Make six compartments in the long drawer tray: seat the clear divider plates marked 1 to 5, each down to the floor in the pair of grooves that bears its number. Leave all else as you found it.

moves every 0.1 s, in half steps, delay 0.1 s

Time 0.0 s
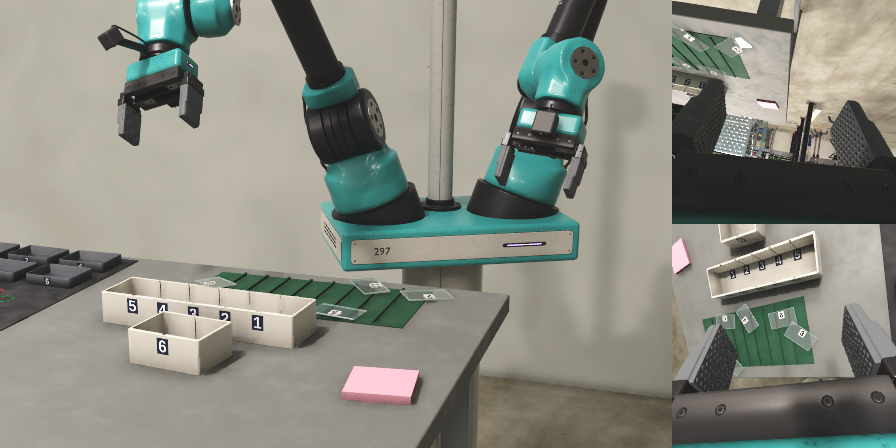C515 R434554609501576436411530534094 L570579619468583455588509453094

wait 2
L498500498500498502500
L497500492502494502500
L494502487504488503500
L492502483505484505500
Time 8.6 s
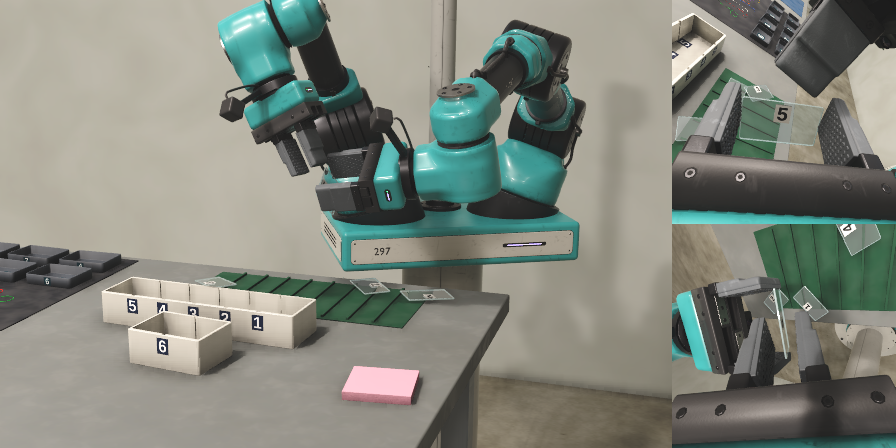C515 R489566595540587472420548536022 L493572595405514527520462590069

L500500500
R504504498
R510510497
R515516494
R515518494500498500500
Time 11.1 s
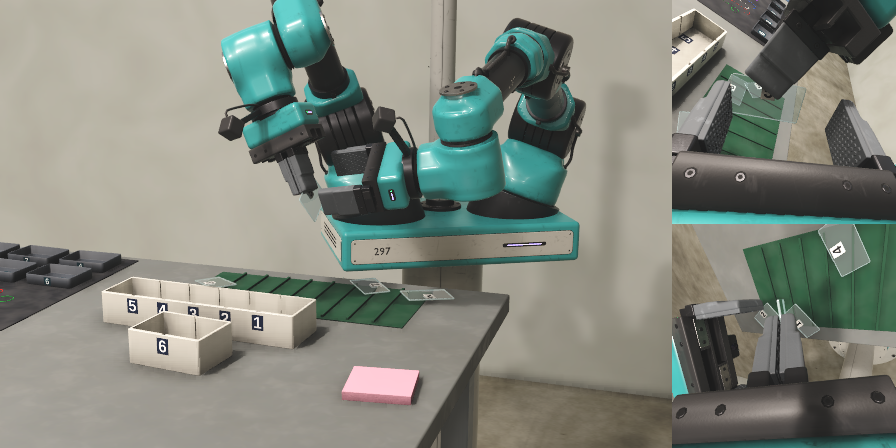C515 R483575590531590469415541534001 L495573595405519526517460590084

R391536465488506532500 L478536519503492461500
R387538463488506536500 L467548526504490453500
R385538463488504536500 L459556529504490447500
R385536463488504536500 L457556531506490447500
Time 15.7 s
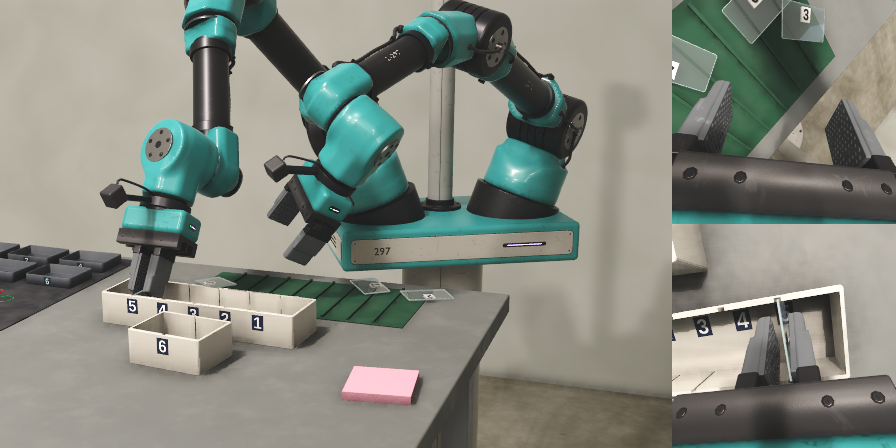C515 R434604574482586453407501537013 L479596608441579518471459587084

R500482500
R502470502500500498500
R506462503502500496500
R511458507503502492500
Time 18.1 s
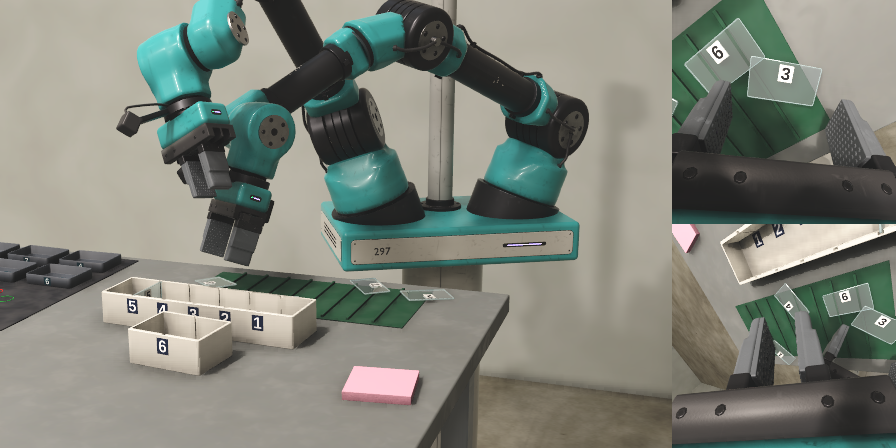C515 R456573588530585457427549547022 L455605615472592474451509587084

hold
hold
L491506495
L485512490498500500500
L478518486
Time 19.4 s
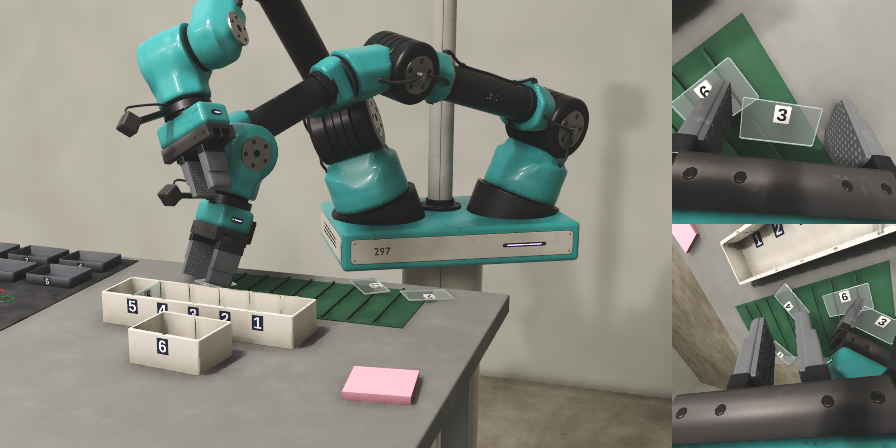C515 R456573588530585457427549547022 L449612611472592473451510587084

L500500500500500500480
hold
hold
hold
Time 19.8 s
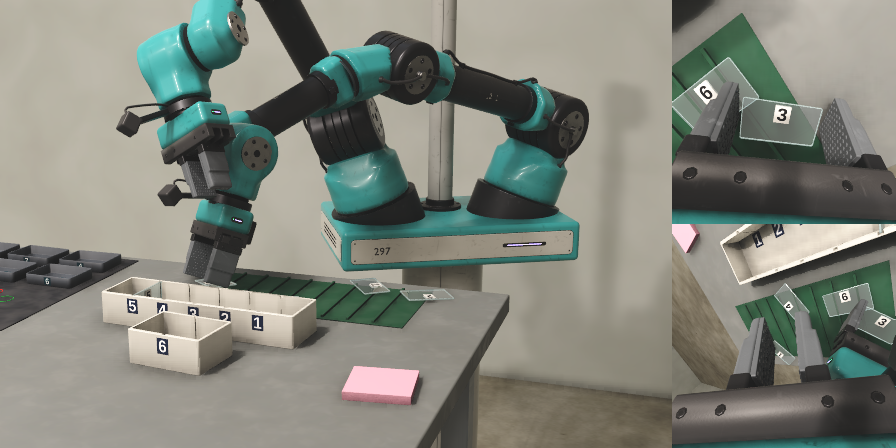C515 R456573588530585457427549547022 L448612611472592473451510587070

hold
hold
L500500500500500500494
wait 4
L500490500
L502480500
L506470499503504508500
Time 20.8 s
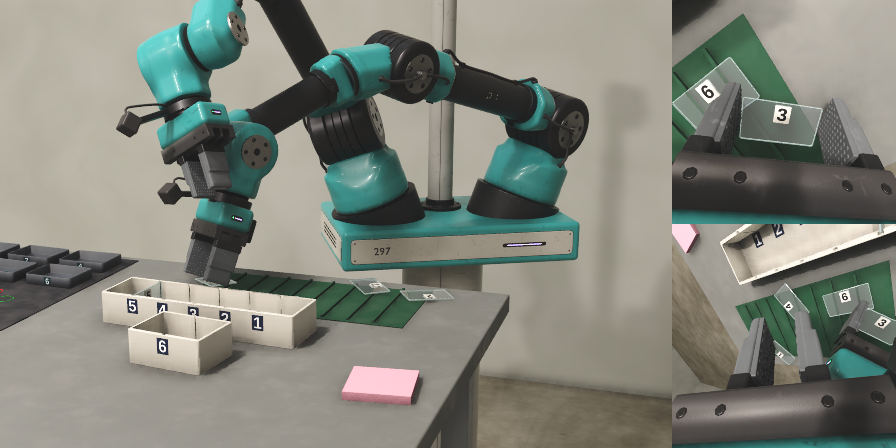C515 R456573588530585457427549547022 L449610611472592473451510587069

L514464496506508515500
R504500503 L528456495509514525500
R509500507502500498500 L536452494514520535500
R518496514504498498500 L545452491517524544500
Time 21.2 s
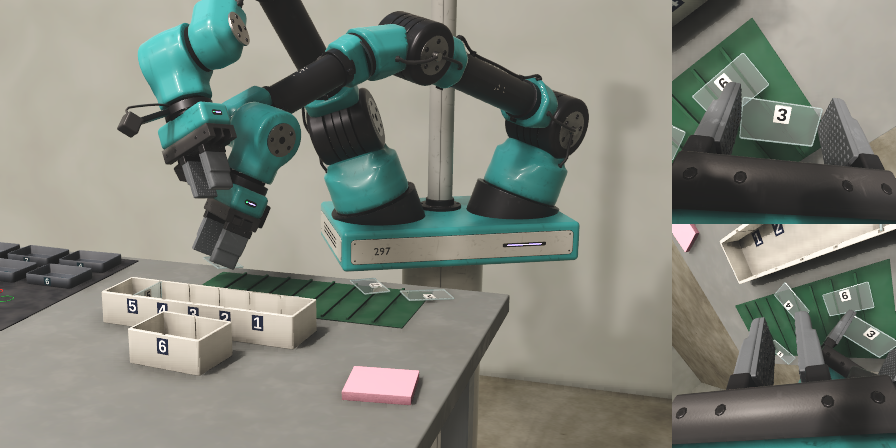C515 R456573589530585457427549547022 L453602610457588481458499591069

R525496521506496497500 L549452490520526550500
R536494530507494495500 L553446490521528554500
R545492537509494493500 L555444491521530556500
R551490542509494495500 L561440489523530560500
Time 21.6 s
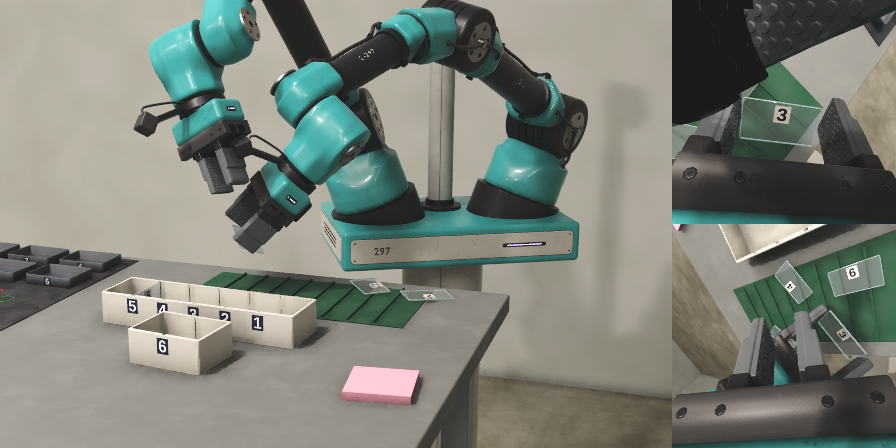C515 R463572594534586462427549547022 L463591608426568504481474595069

R549492540511494495500 L561440489523530560500
R545492537509492493500 L557444489519528554500
R536494530507494495500 L549452492516524546500
R525496521506496497500 L536468496512518535500
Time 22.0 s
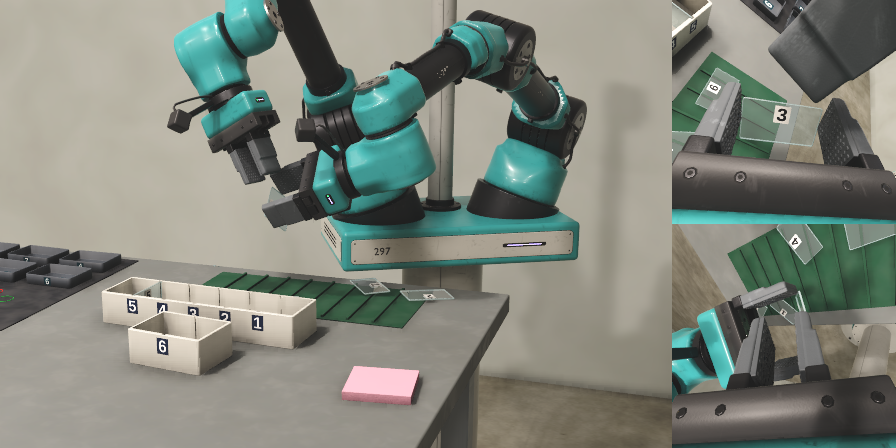C515 R473570602539587470427549547022 L475579605409532528514459590069

R516498514504498498500 L526480495509512523500
R507500507 L512490499503508512500
hold
R500500500
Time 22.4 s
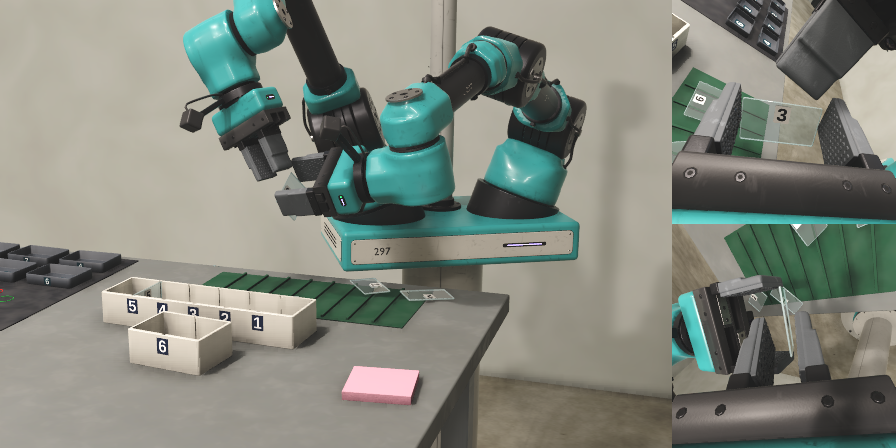C515 R476570605541587472427549547022 L480575605409517537527457586069

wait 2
R504506498
R508512497
R512520497
R511522495
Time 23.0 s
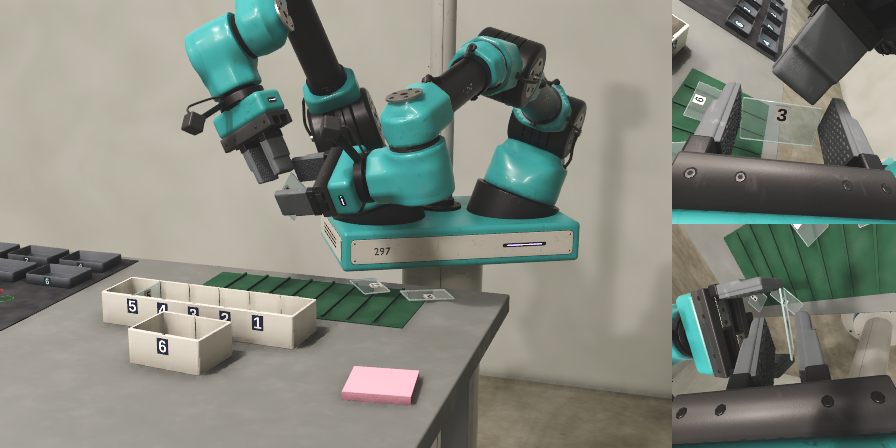C515 R477571604541587472427549547022 L480575605409517537527457586069

R511520495
R510516497
hold
R502504500
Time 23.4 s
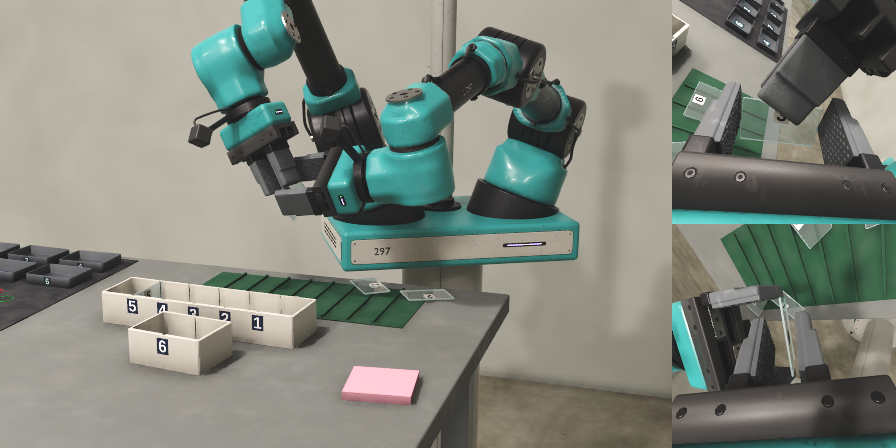C515 R479575603541587472427549547022 L480575605409517537527457586069

R500500500500500500478
hold
hold
hold
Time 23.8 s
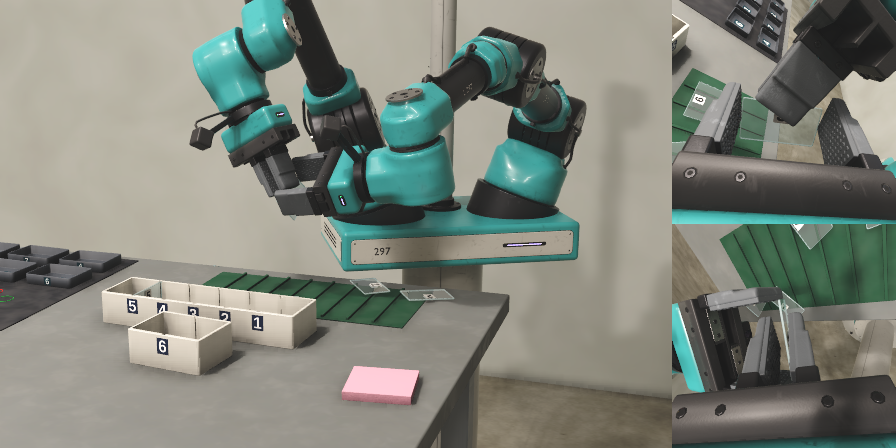C515 R479575603541587472427549547007 L480575605409517537527457586069

hold
hold
L498502500500500500510
hold
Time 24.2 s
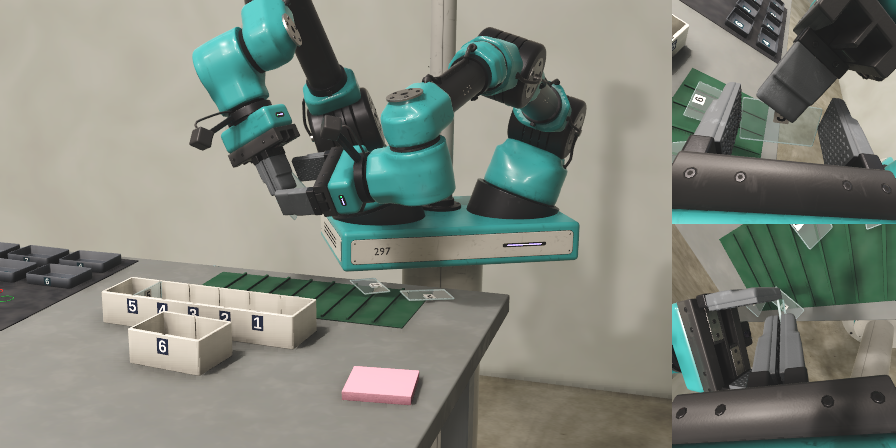C515 R479575603541587472427549547001 L480575605409517537527457586069

hold
hold
R498502496498498502500 L504498500502498500505
R493506489499498506500 L513498494502498498500
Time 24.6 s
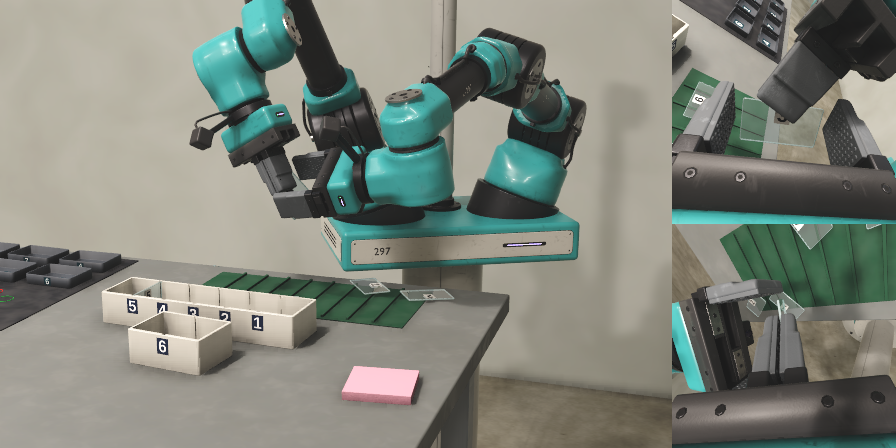C515 R479575603541587472427549547001 L480575605409517537527457586083

R485510478497500512500 L523500491503492494500
R480514466494500517500 L533506488508484485500
R475518457492498521500 L541514489515472476500
R470522453493498525500 L547526488520460467500
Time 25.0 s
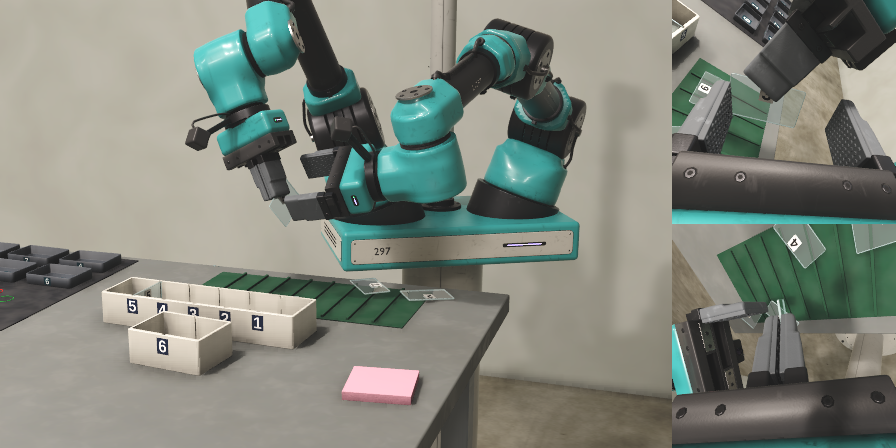C515 R476577599534589470423544545001 L484575603407521531519453586084

R470520451491498525500 L553534492523452459500
R470520451491498525500 L556540493525448455500
R470520453491500525500 L558542493527444453500
R470518455491500523500 L556542495527444453500
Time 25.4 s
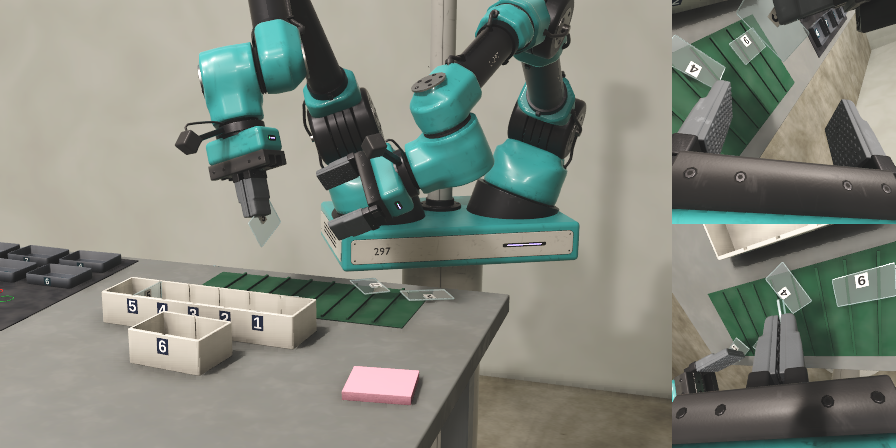C515 R470582589518592466415532542001 L495583601410544506475440576084

R473514461492498521500 L552538496525448457500
R478514464494498519500 L548534496523452459500
R480512466494500517500 L546532499522456461500
R480514468494500517500 L542530499522458463500
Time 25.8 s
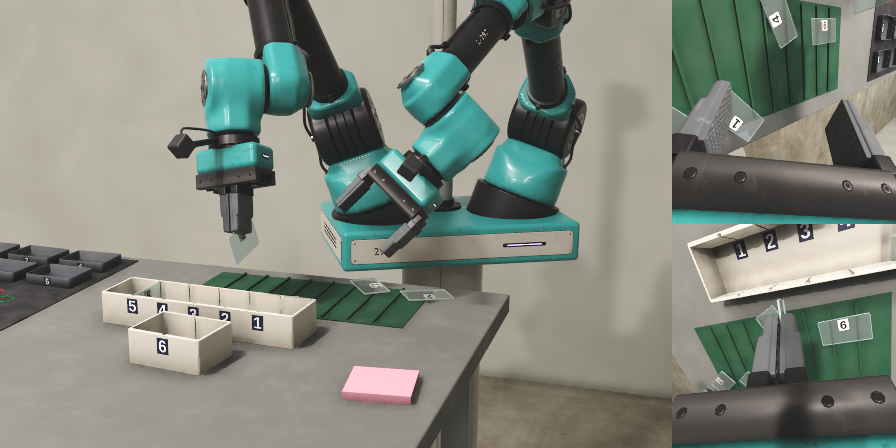C515 R464585580504592462410520540001 L507591599431571485431444546084

R480512470494498517500 L544528499520458465500
R480512470494498515500 L542530499520458465500
R480512470494500515500 L544530501520458463500
R480512470494500517500 L546532501522456461500
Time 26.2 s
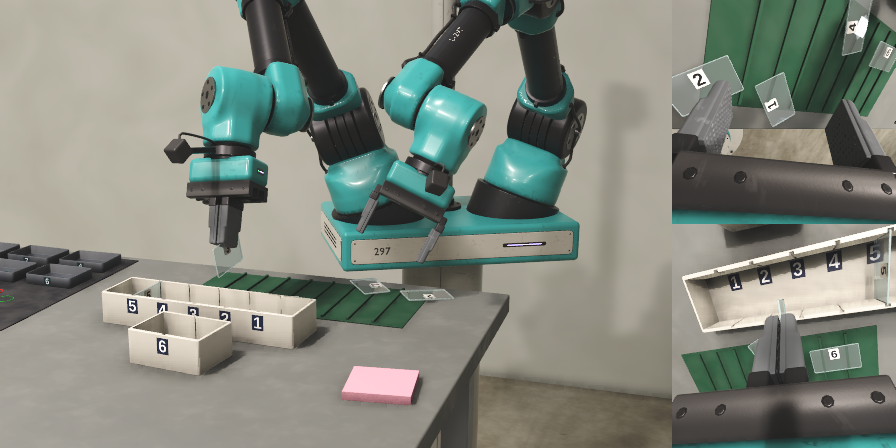C515 R460588573493591458408511538001 L517597599458589480409460513084

R483510472494498515500 L546530501522458463500
R485508474495498513500 L542526501518462468500
R487506479495500511500 L532518502513470474500
R493506489497500506500 L518512502508482483500
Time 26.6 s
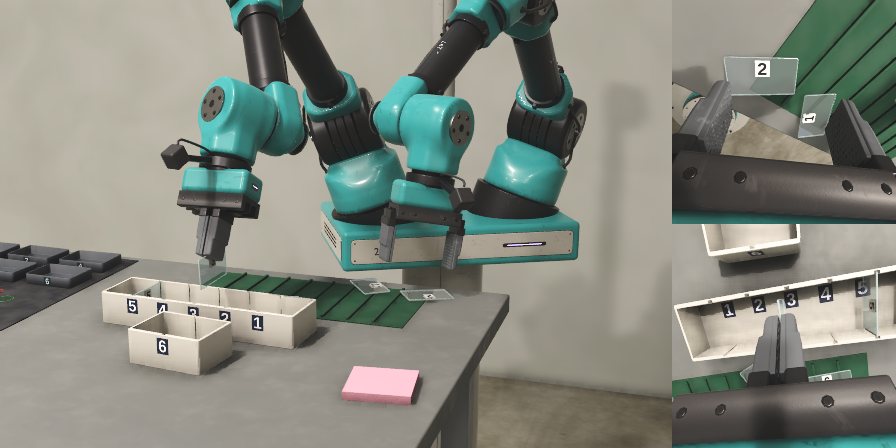C515 R456590567484588455407502537001 L527603599488598486403485479084

R496502497 L508506501505492491500
hold
hold
R500500500
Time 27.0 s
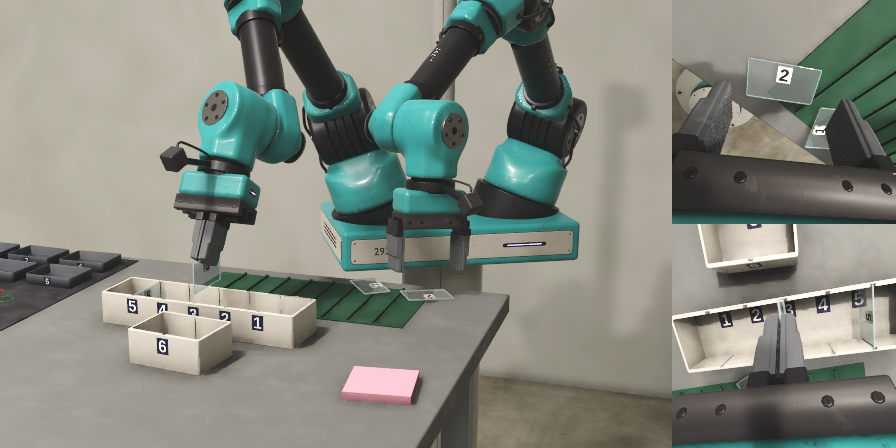C515 R455590566482587453407500537001 L529605600497599489405494471084

hold
R500504500
R500508500
R500508502498500500500
R500508502
R500508500498500500500
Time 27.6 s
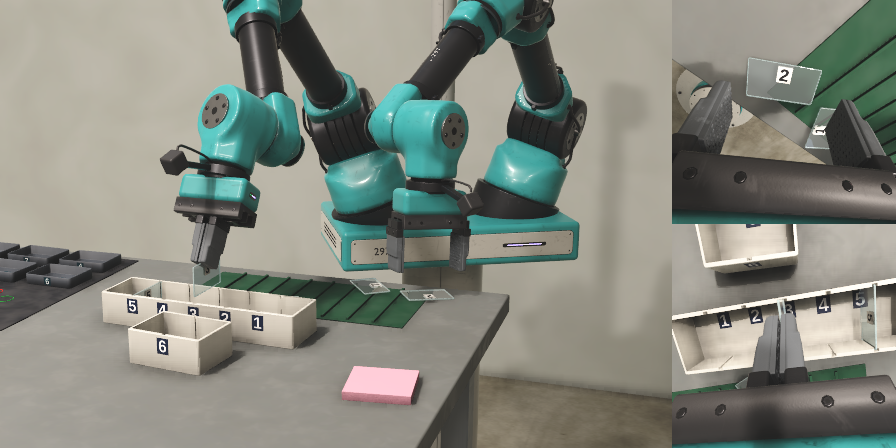C515 R455592566481586453407500537001 L529605600497599489405494471084

R500510500
R500512500
R500512500
R500512500
